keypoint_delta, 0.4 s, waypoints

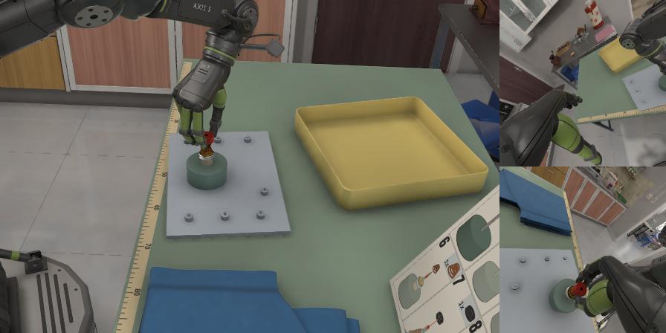R -60 570 871, 1 100 0, -61 1 -80, 20, tips 15 27 124, 24 62 126, 6 62 125, -10 43 56, -22 42 51. L -242 354 1132, 0 100 0, -93 0 -36, 96, tips 15 12 123, 21 -106 124, 4 -106 125, -13 -107 122, -28 -104 102. Base. Camera 674, 2 59 81, 100 -4 0

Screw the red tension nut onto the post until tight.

R500499500499500506501500494t500498500i500502500m500502500r500500500l500500500 L500500500 B500500500
